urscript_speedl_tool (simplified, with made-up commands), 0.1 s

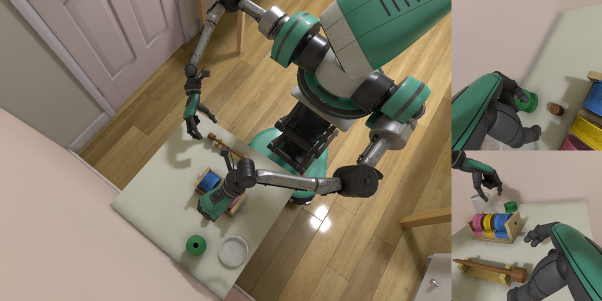R -82 913 451, 56 63 -54, -58 -17 -79, 82, tips 15 -1 125, 24 95 125, 7 96 125, -10 40 66, -21 39 59. L -49 861 136, 2 99 -17, 91 6 42, 26, tips 15 -18 124, 15 -75 125, 6 -44 74, -10 -40 66, -21 -39 60. Camera 1885, -1 93 37, 100 1 0

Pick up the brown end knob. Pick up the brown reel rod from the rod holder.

right: speedl(in_tool([-0.004, -0.003, -0.001, 0.00, 0.00, 0.00]), a=5)
right: rq_move(39)
right: set_thumb([0.000, 0.000, 0.000])
right: set_index([0.000, 0.000, 0.000])
right: set_middle([0.000, 0.000, 0.000])
right: set_ring([0.000, 0.000, 0.000])
right: set_little([0.000, 0.000, 0.000])
left: speedl(in_tool([0.058, -0.049, 0.102, 0.04, -0.60, 0.38]), a=5)
left: rq_move(186)
left: set_thumb([0.000, 0.000, 0.000])
left: set_index([0.000, 0.000, 0.000])
left: set_middle([0.000, 0.000, 0.000])
left: set_ring([0.000, 0.000, 0.000])
left: set_little([0.000, 0.000, 0.000])
